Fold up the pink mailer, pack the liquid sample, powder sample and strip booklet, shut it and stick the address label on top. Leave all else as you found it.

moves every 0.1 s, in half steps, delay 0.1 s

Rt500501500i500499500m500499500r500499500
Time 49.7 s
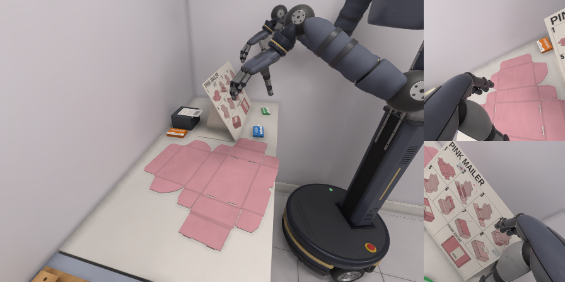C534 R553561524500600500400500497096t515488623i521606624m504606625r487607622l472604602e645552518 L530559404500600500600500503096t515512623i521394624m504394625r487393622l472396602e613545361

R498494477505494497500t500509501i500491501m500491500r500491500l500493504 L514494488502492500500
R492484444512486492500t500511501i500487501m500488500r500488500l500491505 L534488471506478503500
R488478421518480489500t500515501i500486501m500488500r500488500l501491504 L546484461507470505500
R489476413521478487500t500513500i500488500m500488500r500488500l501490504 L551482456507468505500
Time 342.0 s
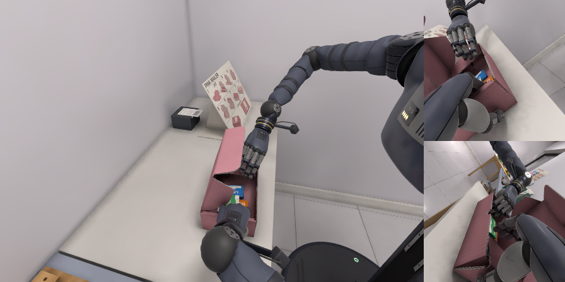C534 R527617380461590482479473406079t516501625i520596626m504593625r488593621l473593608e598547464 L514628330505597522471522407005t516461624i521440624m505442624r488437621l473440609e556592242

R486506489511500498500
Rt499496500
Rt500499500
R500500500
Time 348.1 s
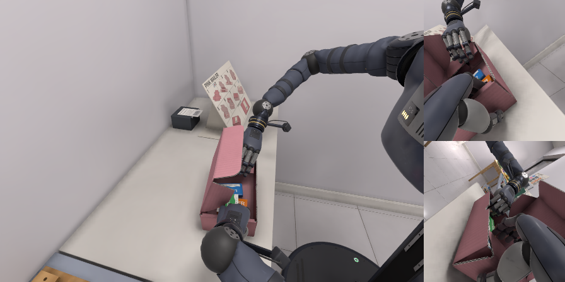C534 R524617381460588473483464408071t515502624i521588625m504588625r487588621l473588609e604558463 L514629330505597522471523407005t516461623i521440623m504442624r488437621l472441609e556592242

R502512498476502508500t501510500
R501510496479502506500
R499508496483500505500t501510500
R499506494489500502500
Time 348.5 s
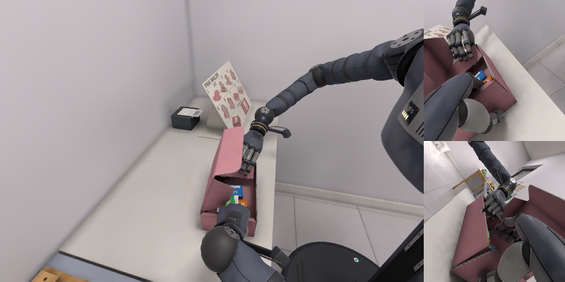C534 R524619382454580460484449416069t514503624i521588625m504588625r487588621l473588609e611569461 L514629330505597522471522407005t516461623i521440623m504442624r488437621l472441609e556592242

R499504494t502510500
hold
Rt503510501
Rt502507501i500496500m500496500r500495500l500498500
R499502494t502503501i500495500m500495500r500494500l500497500
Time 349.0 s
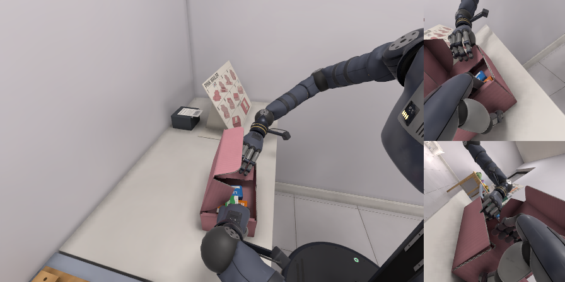C534 R524619382454578458484446417068t514505624i521587625m504588625r487588621l473588609e612570461 L514629330505597522471522407005t516461623i521440623m504443624r488437621l472441609e556592242

R499502496502498498500t501501500i500495500m500495500l499498500
R497504495504498499500t501501500i500495500m500495500r500495500l499502499
R496506497507498497500t501501500i500495500m500495500r500495500l499503498
R498508498513498494500i500495500m500495500r500495500l499504498
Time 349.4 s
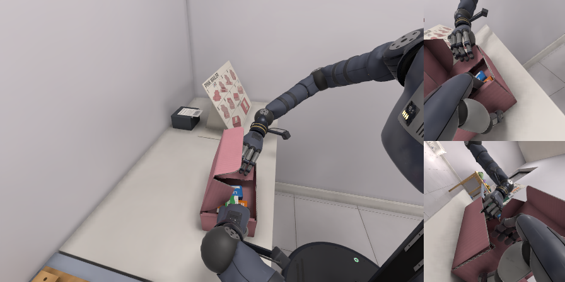C534 R524619381455580460485449416063t514503624i521581625m504581625r487581621l473582611e610568461 L514629330505597522471522407005t516461623i521440623m504442624r488437621l472441609e556592242

R499508496522498492500i500495500m500495500r500495500l499508498e461450511
R498510498526500492500i500495500m500495500r500495500
R500510500524500492500i500501500m500495500r500495500
R500510502522498492500i500502500m500495500r500495500
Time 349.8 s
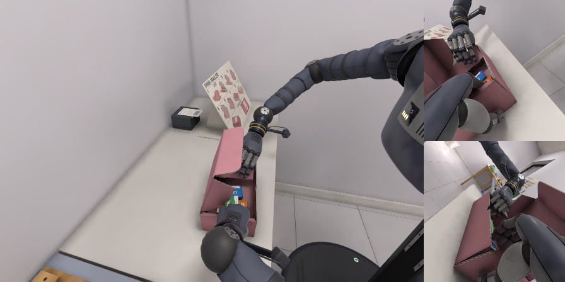C534 R524621381459587473483464408056t514504624i521575625m504574625r487574621l473589609e602558463 L514629330505597522471522407005t516461623i521440623m504442624r488437621l472441609e556592242

R500510502522498492500m500495500r500496500
R499510504519500493500t501507501i500497500m500499500
R499510506515500495500t501510500i500495499m500499499
R501508506515500495500
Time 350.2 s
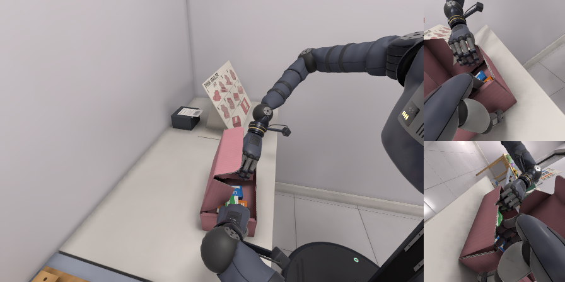C534 R524623382464592486482478404051t515508625i521576625m504572625r487570621l472590609e593548462 L514629330505597522471522407005t516461623i521440623m504442624r488437621l472441609e556592242

R501508506516500493500t500507499i500495499m500496499r500497500e460450487
R499506504515500495500t500505500i500494500m500495500r500496500
R499506506513500496500t500504500r500496500
R501504508509500497500t500504500i500495500m500495500r500496500
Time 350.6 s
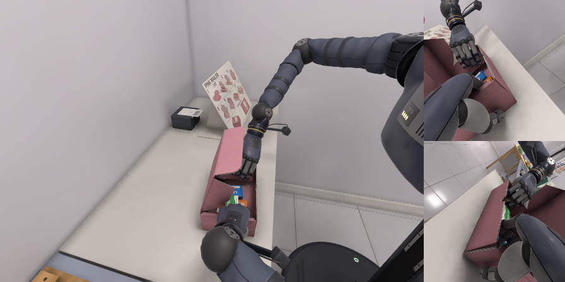C534 R524625384468595496481490402038t515517624i521571625m504569625r487567621l472590609e586538459 L514629330505597522471523407005t516461623i521440623m504442624r488437621l472441609e556592242

R503502509504500499500t500504500i500494500m500495500r500495500
R501502508t500504499m500495499
R501502508t500505499i500494499m500494499r500496500
R501502508t500507499i500494499m500494499r500496500
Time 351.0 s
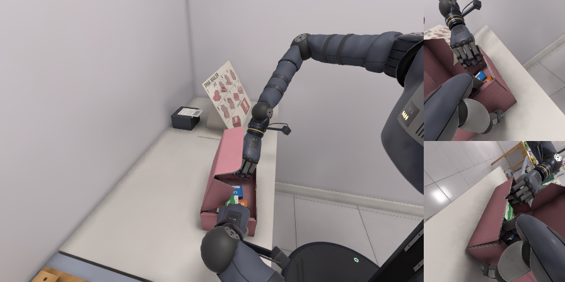C534 R524626385469595499481493402029t516522624i521566625m504565625r487562621l472590609e586538459 L514629330505597522471523407005t516461623i521440623m504442624r488437621l472441609e556592242

R501502506t500506499i500494499r500499500
R501502506t500507499i500494499m501495499r500498499
Rt500507499i500494499m501495499r500498499
Rt500507499i499494499m500494499
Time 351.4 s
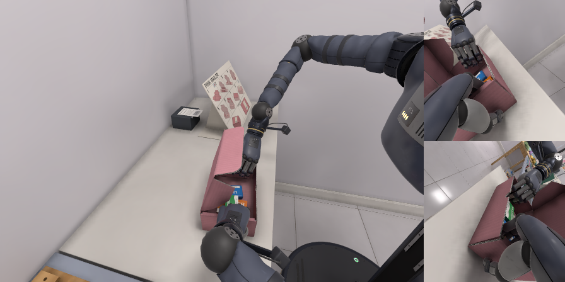C534 R525626387468595499481493402016t516529623i521560624m504560625r487560621l472590609e587538460 L514629330505597522471523407005t516461623i521440623m504442624r488437621l472441609e556592242

Rt500507499i499494499m500494499
Rt501507498i500493498m500494498
Rt501509497i500494498m500494498
Rt501510497i500494498m500494498
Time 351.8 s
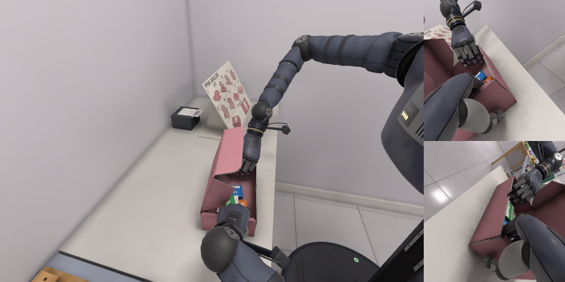C534 R525626387468595499481493402006t516534622i521555624m504555624r487559621l472590609e587538460 L514629330505597522471523407005t516461623i521440623m504442624r488437621l472441609e556592242

Rt501510497r500499500
Rt501512496i499493498m501494498
Rt501514496m501493498
Rt501515495i500492497r500499500l500499500
Rt501517494i500491497m500492497 Lt498489496i499507498m501505498l500501500
R498500500498500498500t502519493i500490496m500491496r500498500
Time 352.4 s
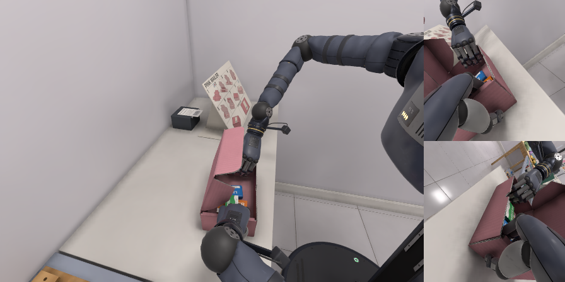C534 R525626387468595499481493402004t516534622i521553624m504554626r488558621l472589609e587538460 L514629330505597522471522407005t516461623i521440623m504442624r488437621l472442609e556592242

R498502502495498493500l500499500
R497502504492498490500t501516494i499491497l501498500
R497502504490500488500t501515495i499492497m501493497r500499500
R497504504490500488500t501514495i499493497
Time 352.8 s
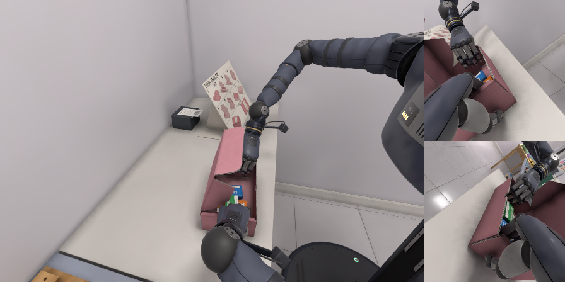C534 R525626387475596493482489402004t515534623i521553625m504554626r488556621l473587609e590544461 L514629330505597522471523407005t516461623i520440624m505442624r488437621l472442609e556592242

R497506504490498488500i499493497l500499500
R497506504490498488500t501513496m500493497
R498506502490498488500l499500500
R498508502490498488500t501512496i500493498
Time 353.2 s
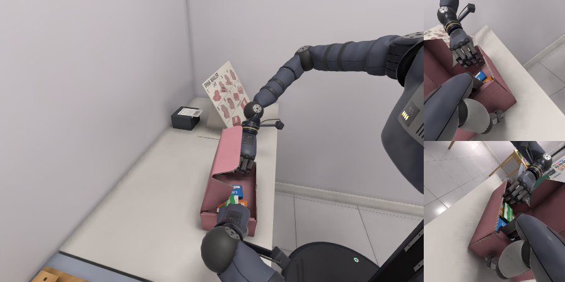C534 R525626387483597486482483403004t515534623i520553624m504554626r488556621l472586609e591549460 L514629330505597522471523407005t515461623i520440624m505442624r488437621l472442609e556592242

R497508504490498488500
R498510502492498488500l501499500
R498510502494498487500t502511497
R498512502496498489500
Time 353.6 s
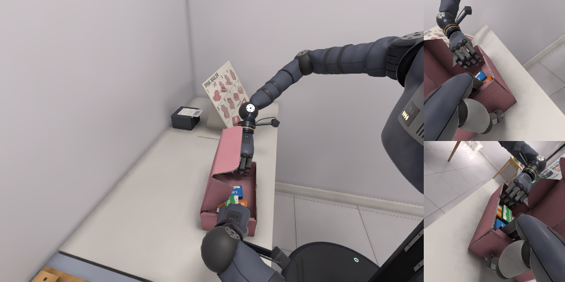C534 R524626387491597479483478404004t515534622i521554625m504554626r488556621l472585609e590552459 L514629330505597522471522407005t515461623i520440624m505442624r488437621l472442609e556592242

R498514502
R500516500499500496500
R500518500
R500518500
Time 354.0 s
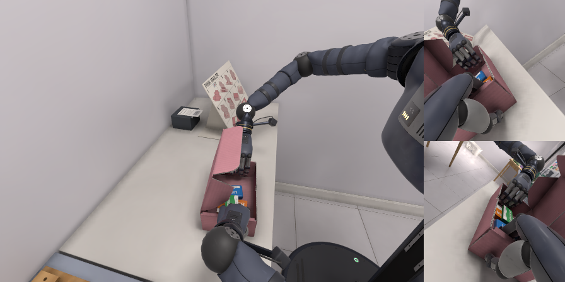C534 R524627387494597478482477404004t516535622i521554625m504554626r488556621l473585609e590553458 L514629330505597522471522407005t515461623i520440624m505442624r488437621l472442609e556592242

hold
hold
Le495492493
Le481472480
Le472456473
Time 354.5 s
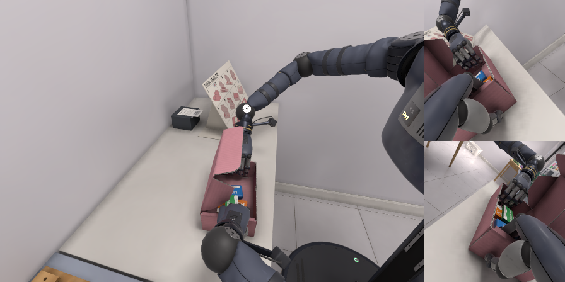C534 R524627387494597478482477404004t516535622i521554625m504554626r488556621l473585609e590553458 L514629330505597522471522407005t515461623i520440624m505442624r488437621l472442609e554589241

Le470450472
Le470450476
Le471452481
Le472454485
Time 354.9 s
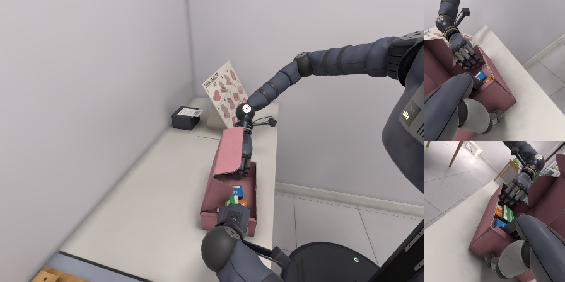C534 R524627387494597478482477404004t516535622i521554625m504554626r488556621l473585609e589553458 L514629330505597522471522407005t515461623i520440624m505442624r488437621l472442609e547579235

Le472454487
Le473456491
Le475456493
Le476456496
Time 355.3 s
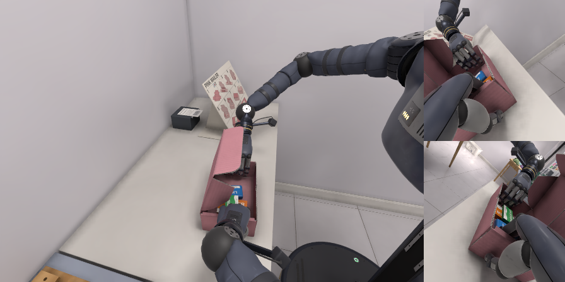C534 R524627387494597478482477404004t516534622i521554625m504554626r488556621l473585609e589553458 L514629330505597522471522407005t515461623i520440624m505442624r488437621l472442609e542569233

Lt500489497e476458500
Le477460502
L500504500500496500500t500493498i500504499m500503499e484466499
L504504499499484504500t500498499i500501500m500501500e501476486
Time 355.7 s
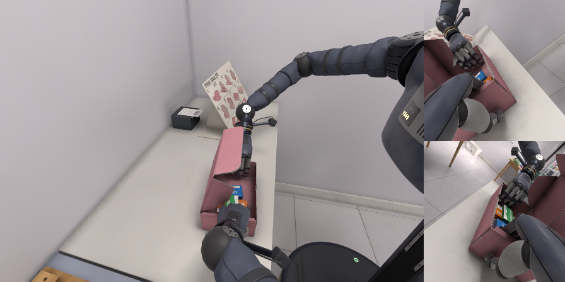C534 R524627387494597478482477404004t516534623i521554625m504554626r488556621l473585609e589553458 L514629330505597522471522407005t516461624i520440624m505442624r488437621l472442609e537560233

L506502499498476512500t500501500i500499500m500499500r500499500l500499500
L510496500496480522500t500503500i500498500m500498500r500497500l500498500
L512484500497488528500t500503500i500496500m500497499r500496500l500498500
L514464501498494532500t500507500i500494501m500495500r500494500l500496500
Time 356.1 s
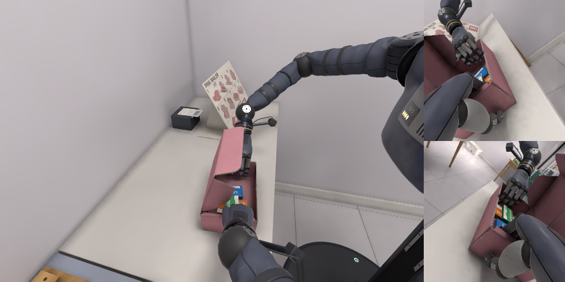C534 R524627387494597478482477404004t516534622i521554625m504554626r488556621l473585609e589553458 L515628330491598519482517403009t515463624i520438624m505439625r488435621l471438610e539555229

L516450503499492530500t500516500i500485501m500487500r500489501l501483499
L517442507502484525500t500515501i500488501
L515444509505476519500t500511500i500494500m499492500r500495500l501490499
L513448508506470511500t500505500m499497500r500499500
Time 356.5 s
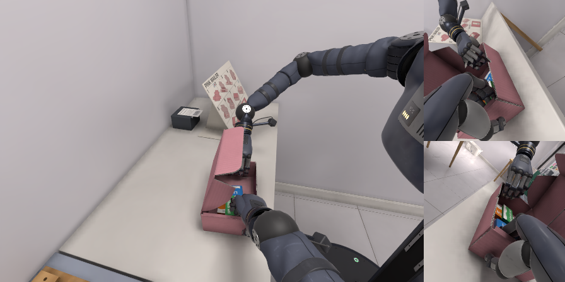C534 R524627387494597478482477404004t516534622i521554625m504554626r488556621l473585609e589553458 L518617331469594517487514402037t515478624i520425625m505427625r488425622l472423609e543553224

L512456510509468506500i501501500
L511464516510466502500
L514474523510466502500
L515484531512466502500
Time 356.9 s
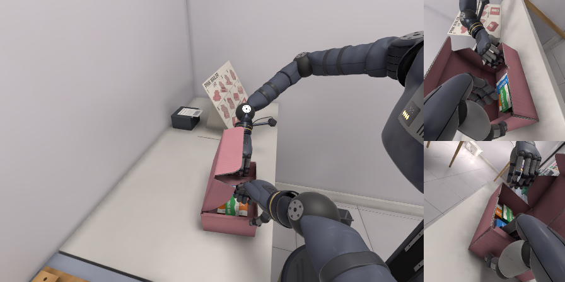C534 R524627387494597478482477404004t516534623i521553625m504554626r488556621l473585609e589553458 L521608333462591514511520403041t515481624i521425625m504425625r488424622l472422609e546560224

L516492537512468502500
Rt501510497i499492496m500492496l500499500 L517498542512468500500
L520502544512466500500
L520504546512466500500
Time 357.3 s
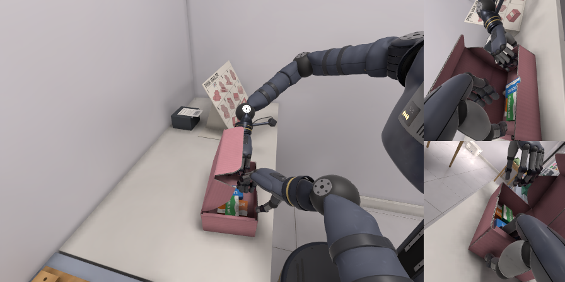C534 R524627387494597478482477404004t515534622i521553625m504554626r488556621l473584609e589553458 L525606341458590513534529411041t515481624i521425625m504425625r488424622l472422609e545575235

L520504546512468500500
L518506546512468502500e512570579
L520506544512468502500e517566584
Rr500500501l500499500 L520506544512468500500
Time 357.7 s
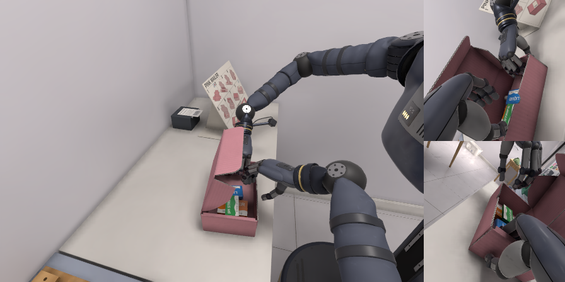C534 R524627387494597478482477404004t515534622i520553624m503553625r488556621l472584609e589553458 L529607351454588510555537425041t515481624i521425625m504425625r488424622l472422609e548591252

L520504546512468500500
Rr500498499 L520504546512468500500
L520506546512468500500
L518508548512468502500e535534588
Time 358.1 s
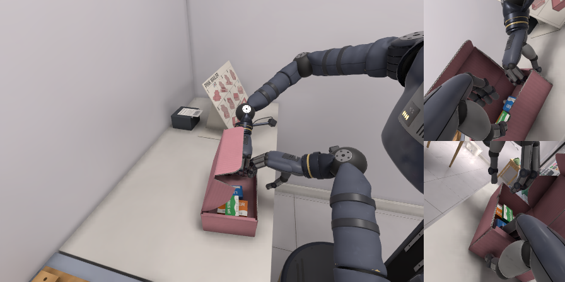C534 R524627387494597478482477404004t515534622i520553624m503553625r487556621l472583609e589553458 L534607360452588508571543444041t515481624i521425625m504425625r488424622l472422609e556603271

L517510550511468504500e535526588
L516512556513468506500e538520584
L514516559515470507500e540514582
L513522563517472509500e538508580
